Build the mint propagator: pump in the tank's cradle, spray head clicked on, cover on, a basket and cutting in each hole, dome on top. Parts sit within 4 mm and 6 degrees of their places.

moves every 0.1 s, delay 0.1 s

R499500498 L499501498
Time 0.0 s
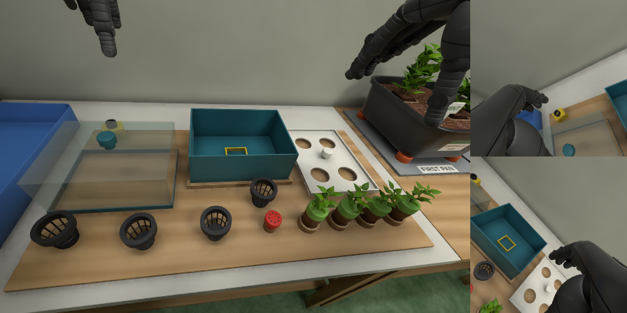C545 R549524312500600500463500593096t515488623i521606624m504606625r487607622l472604602e620506250 L458521329500600500536500407096t515512623i521394624m504394625r487393622l472396602e414504255 E478530

R500496497 L500496497e502503505
R501488496501500500500e502488499 L501486496501500500500e504507512
R501480496e502479498 L501478496e508505513
R500476497e501473497 L500476496e512502513
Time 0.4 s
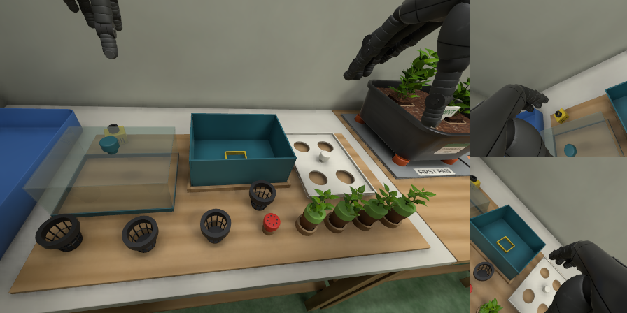C544 R549524313500600500463500593096t515488623i521606624m504606625r487607622l472604602e620506250 L458521330500600500536500407096t515512623i521394624m504394625r487393622l472396602e414508258 E478530

R499478499e499471498 L499479498e514501512
R498483501e500473499 L498485501e514502511
R498492502e500479501 L498495503e513507511
R498500502499500500500e500491502 L498502503499500500500e510511510
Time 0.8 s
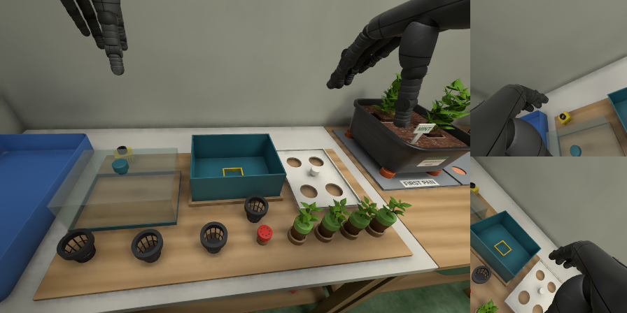C541 R545527321500600501463499593096t515488623i521606624m504606625r487607622l472604602e617508258 L454524337500600501537501407096t515512623i521394624m504394625r487393622l472396602e415522270 E478530

L498504501
hold
hold
hold
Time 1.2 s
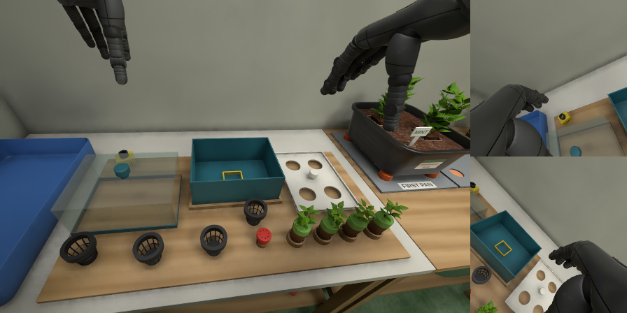C540 R545529322500600500463500593096t515488623i521606624m504606625r487607622l472604602e617507259 L454526338500600500537499407096t515512623i521394624m504394625r487393622l472396602e417527273 E478530

B500498496
B498491483
B496482465
B494474449
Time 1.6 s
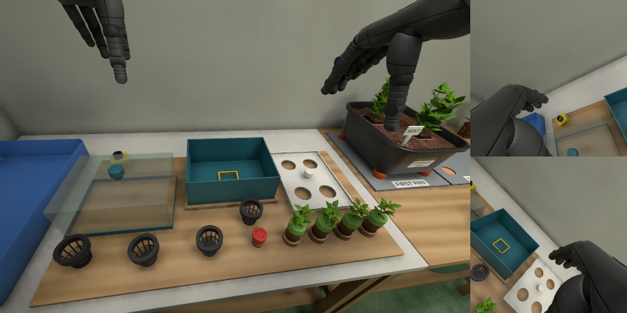C540 R545528322500600500463500593096t515488623i521606624m504606625r487607622l472604602e617507261 L454526338501600500537500407096t515512623i521394624m504394625r487393622l472396602e417527272 E478530

B494469441
R504502499 B494470442
B494474449
B496482464
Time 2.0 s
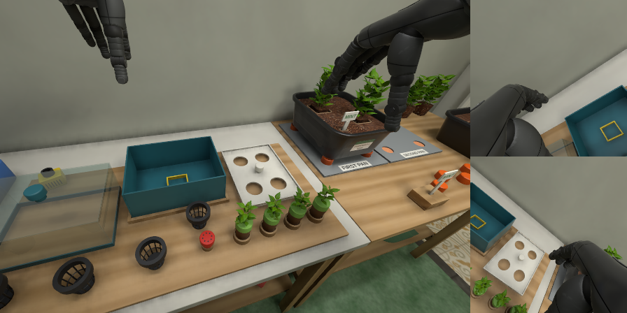C540 R545529322499600500463500593096t515488623i521606624m504606625r487607622l472604602e614508261 L454526338500600500537500407096t515512623i521394624m504394625r487393622l472396602e413527271 E478530

B498491483
hold
hold
hold
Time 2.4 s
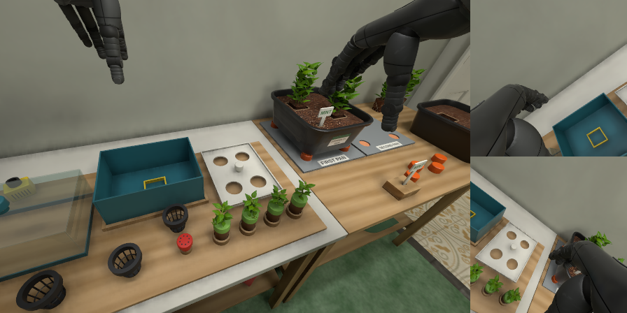C540 R544529322500600500463500593096t515488623i521606624m504606625r487607622l472604602e616507259 L453526338500600500537500407096t515512623i521394624m504394625r487393622l472396602e415527273 E478530

hold
hold
hold
hold
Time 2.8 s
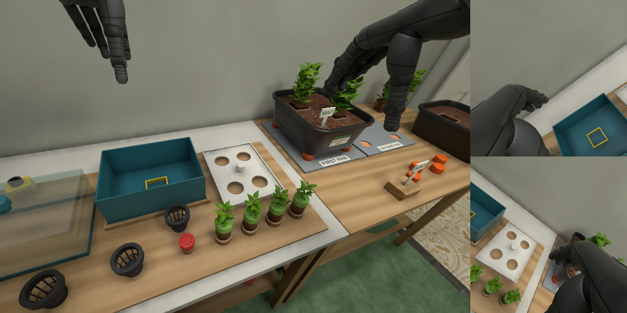C540 R545529322499600500463500593096t515488623i521606624m504606625r487607622l472604602e617508259 L454526338500600500537500407096t515512623i521394624m504394625r487393622l472396602e417527273 E478530

hold
L499501498 E507504
E529515
E558529
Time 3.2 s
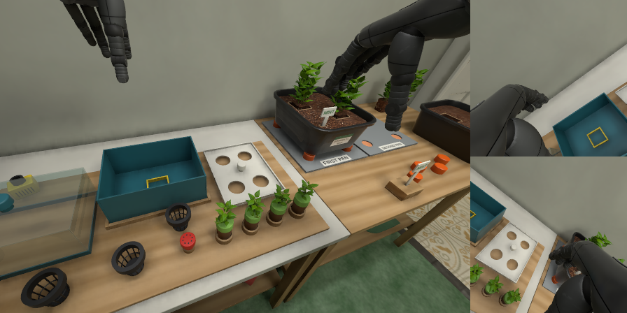C541 R546529321500600500464500593096t515488623i521606624m504606625r487607622l472604602e618507258 L455526339500600500536500407096t515512623i521394624m504394625r487393622l472396602e417527275 E479531

E579539
E578539
E555528
L499500499
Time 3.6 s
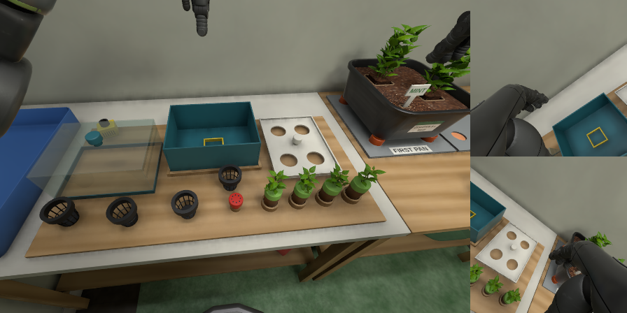C550 R571526306500600500492500600096t515488623i521606624m504606625r487607622l472604602e621504224 L489522349500600500507500400096t515512623i521394624m504394625r487393622l472396602e434524298 E496539

hold
hold
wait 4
R500501499
R503501499501501501500
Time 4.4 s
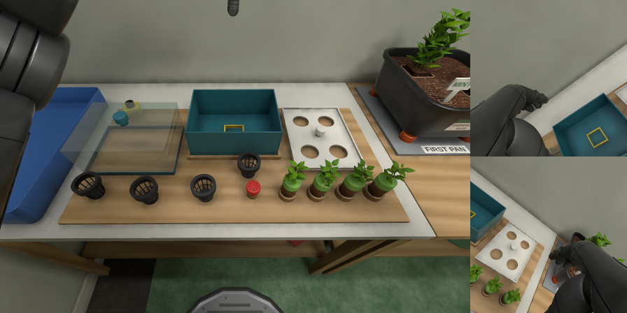C552 R576525301500600500499500600096t515488623i521606624m504606625r487607622l472604602e620504217 L497522350500600500500500400096t515512623i521394624m504394625r487393622l472396602e439523303 E500541

R508501500501502503500
R512502501501504504500e505508496
R516503502502505505500e506510494
R519505502502505506500e508514494
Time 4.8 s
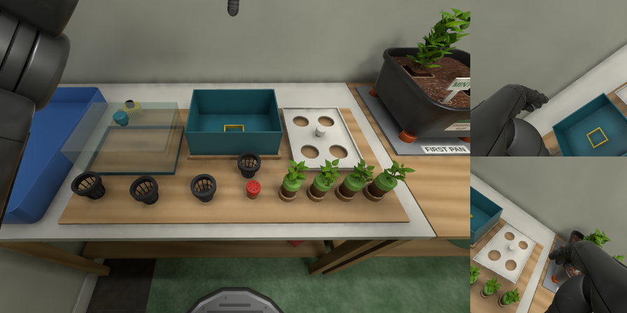C552 R579525302496600501502499600096t515488623i521606624m504606625r487607622l472604602e622507216 L497522350500600500500500400096t515512623i521394624m504394625r487393622l472396602e439523303 E500541

R523507503502506507500e510519495
R525510504502507508500e510522496
R526513506502507509500e511525497
R525517507502506509500e512528500
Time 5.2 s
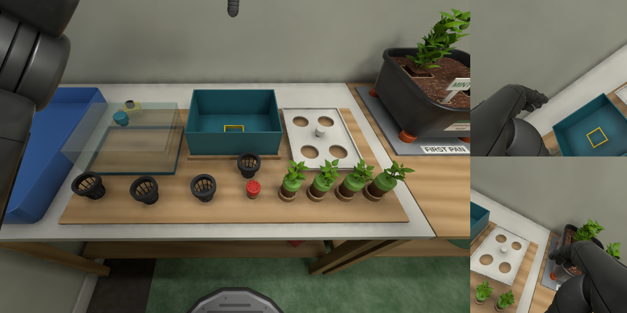C552 R589528304485599505511497599096t515488623i521606624m504606625r487607622l472604602e627515214 L497522350500600500500500400096t515512623i521394624m504394625r487393622l472396602e439523303 E500541

R524521509501506510500e512531503
R521524512500506510500e511531507
R516527515500505510500e510532511
R510530519500503510500e509533516
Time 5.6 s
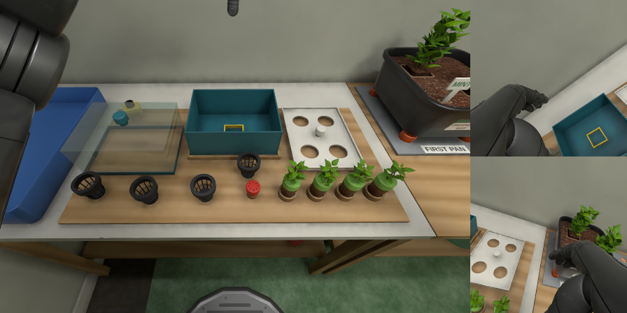C552 R599536309471595508521498598096t515488623i521606624m504606625r487607622l472604602e632529215 L497522350500600500500500400096t515512623i521394624m504394625r487393622l472396602e439523303 E500541

R504532522499501509500e507532522
R498533524498500508500e506532527
R490533527497499507500e503530532
R482529529498497505500e501524536
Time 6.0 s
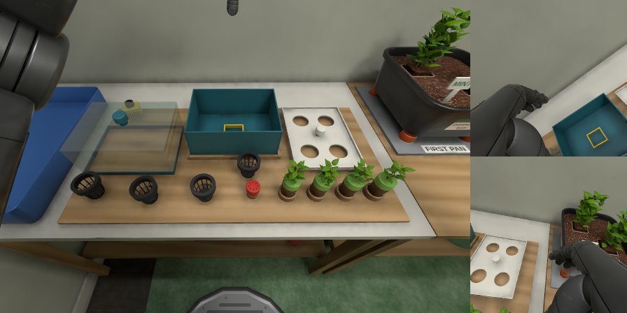C552 R601549318458590507523503597096t515488623i521606624m504606625r487607622l472604602e635543223 L497522350500600500500500400096t515512623i521394624m504394625r487393622l472396602e439523303 E500541

R475530531497496502500
R470526531498495500500e496514541
R466523531498495498500e493503539
R463518531499494496500e491497540
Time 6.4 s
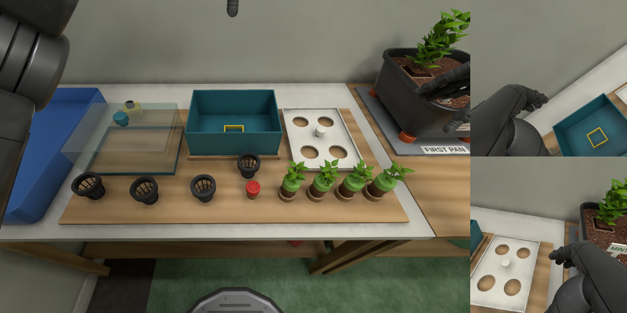C552 R591561331453588501517508598096t515488623i521606624m504606625r487607622l472604602e634553239 L497522350500600500500500400096t515512623i521394624m504394625r487393622l472396602e439523302 E500541

R461515528499493494500e488495542
R464513524499494492500e487492538
R465509522500495490500e485486536
R469507519501495489500e485483531
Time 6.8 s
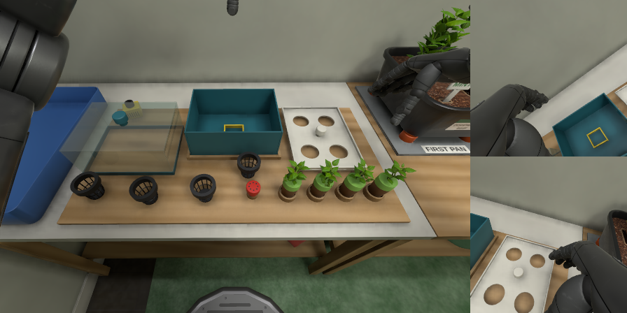C552 R576568343461592495508509599096t515488623i521606624m504606625r487607622l472604602e629550256 L497521349500600500500500400096t515512623i521394624m504394625r487393622l472396602e439523302 E500541

R472504517502495489500e485481527
R477503515502496488500e485481524
R480501513503497488500e484480522
R484500511503498489500e485480518
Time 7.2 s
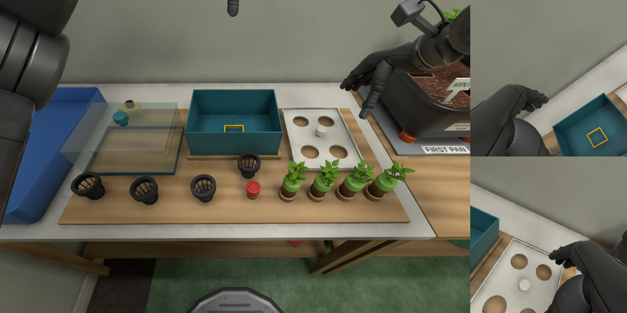C552 R565570351477597494503507600096t515488623i521606624m504606625r487607622l472604602e623543268 L497522349500600500500500400096t515512623i521394624m504394625r487393622l472396602e439523302 E500541

R487498510503498490500e486481515
R490498508503498491500e487483513
R493497506502499492500e489483509
R495497505502499493500e491486507
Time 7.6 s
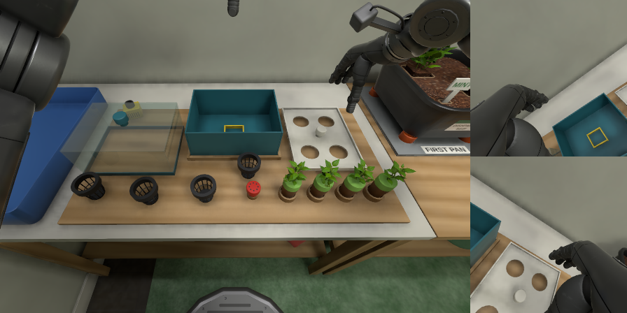C552 R561570355490599497501503600096t515488623i521606624m504606625r487607622l472604602e617535275 L497522349500600500500500400096t515512623i521394624m504394625r487393622l472396602e439523302 E500541

R496497503502500495500e493490505
R498500501501500497500e496495503
hold
hold
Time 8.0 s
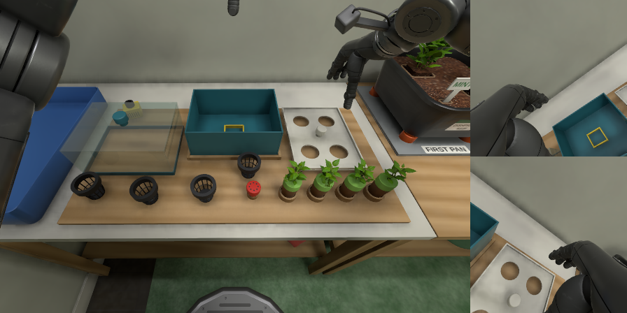C552 R559569358499600499500501600096t515488623i521606624m504606625r487607622l472604602e615531277 L497522349500600500500500400096t515512623i521394624m504394625r487393622l472396602e439523302 E500541

R499501499
hold
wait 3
R498500498
hold
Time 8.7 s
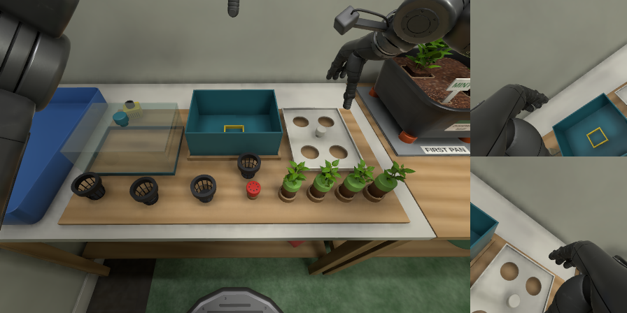C552 R559569358500600500500500600096t515488623i521606624m504606625r487607622l472604602e615531277 L497522349500600500500500400096t515512623i521394624m504394625r487393622l472396602e439523302 E500541

hold
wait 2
Li501500500r500513502l500503502
Li502500500m501500500r500540494l502524507
Li502500500m502500500r502561468l506556494
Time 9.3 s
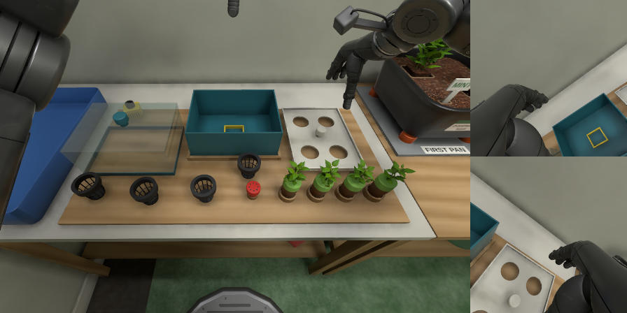C552 R559569358500600500500500600096t515488623i521606624m504606625r487607622l472604602e615531277 L497522349500600500500500400096t515512623i521394624m504394625r488396622l472396603e439523302 E500541

Lr503550450l507560465
Lr502524457l504536454
Lr501505479l501508468
Ll500499486
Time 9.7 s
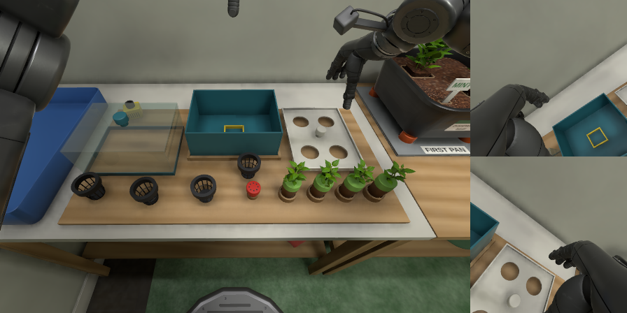C552 R559569358500600500500500600096t515488623i521606624m504606625r487607622l472604602e615531277 L497522349500600500500500400096t515512623i523394624m506394625r490460576l479462574e439523302 E500541

R499501499t500501500i500499500m500499500r500499500l500499500 Lt500499500i501503501m500501500r500499495l501499494
R499506498t500506501i500494501m500493500r500493500l500495503 L494503501t500494501i501510501m500507500
R499513498t500512501i500489501m500488500r500488500l500492504 L486506504500501500500t500489501i500514501m500512500e485497498
R499525498501500499500t500515501i500486501m500488500r500488500 L474510509500502500500t500485501i500512500m500512500e470494495
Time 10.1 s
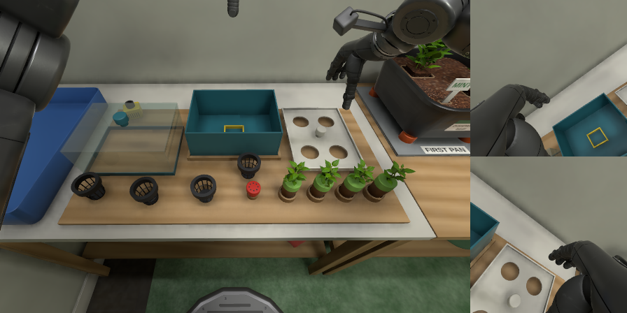C552 R559570358500600500500500600096t515490624i521603625m504604625r488604622l472603603e615532277 L497522350500600500500500400096t515510623i524399625m506396625r490460567l479461560e438523302 E500541

R499537499t500513500i500488500m500488500r500488500l501493503 L463513513500503500500t500487500i500511500m500512500e459495492
R499541499t500512500i500489500m500488500r500488500l501493503 L456517516500504500500t500488500i500511500m500512500e458503492
R499541499t500513500i500489500m500488500r500488500l500489503 L452521518500504499500t500487500i500511500m500512500
R499532499t500512500i500488500m500488500r500488500l500486501 L453522518500505499500t500487500i500510500m500512500
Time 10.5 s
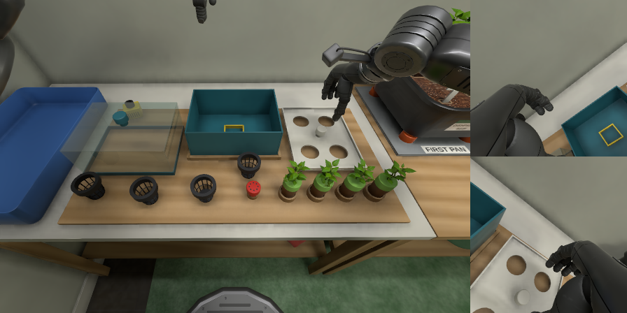C552 R559583358501600500500500600065t515507624i521587625m504588625r488588622l473593608e616537277 L483527355499600500496500400065t515493624i524415626m506412625r490460567l479461559e423523300 E500541

R500525498t500502500i500499500m500500499r500495500l500491500 L453523518500504500500t500496500i500505500m500505500
R500513499i500499500m500499500r500499500 L453523518501504500500t500498500i500504500m500505500
R499504499t500502500i500497500m500496500r500497500l500499500 L454523518501504500500t500502500i500501500m500501500
Rm500496501l500497500 L454524517500504500500t500496499i500503499m500503499r500500498
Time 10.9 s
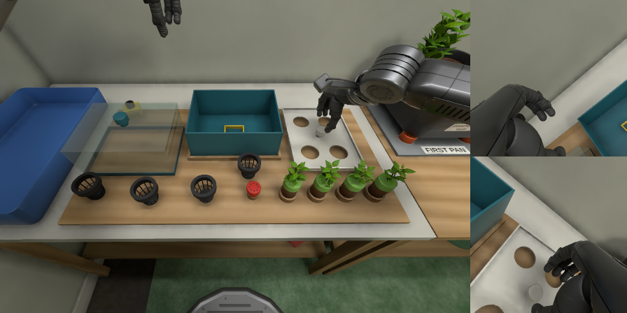C552 R559594358500600500500500600051t515515624i521579626m504581625r488578622l473580609e617541277 L463537364500600500490500401045t515484624i524424626m506423625r490460567l479461559e409532298 E500541

Rm500495500 L455526517500504500500t500498500i500501500m501502500r500500499
Rt500504500i500497500m500499500 L456528517500504500500t500497500i500502500
Rt500499500i500499500m500499500 L456529517500504500500t500501500i500499500m500500501
Rt500501500m500499500 L458530516501504500500t500499500
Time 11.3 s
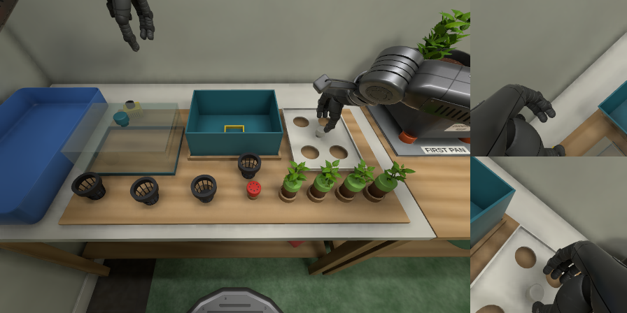C552 R559594358500600501500499600041t515519624i521574626m504575625r488575622l473577609e617541277 L444548371500600500484500401041t515481624i524427625m507425625r490460566l479461559e399541294 E500541

L459532515501503500500
Rt500501500 L461534515500503500500
L463537514500503500500
L467541513501503500500
